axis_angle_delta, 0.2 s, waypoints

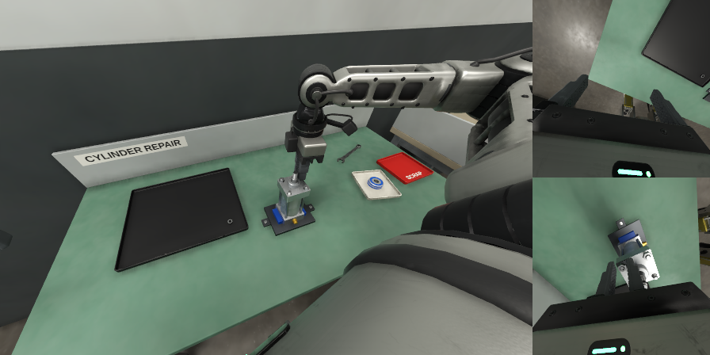R 346 -304 159, 0 0 -100, -91 42 0, 20. L 395 257 252, 0 0 -100, 0 -100 0, 110. Base. Head -33 45. Camera 108 -44 477, 59 -39 -71, -54 -84 0

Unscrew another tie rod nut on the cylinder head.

right position: 0.1 0.0 0.0; rotation: 0.00 0.00 1.00 4.5; gripper: 0.0
left position: 0.0 0.0 0.0
base: 0.0 0.0 0.0
head: 0.1 0.0
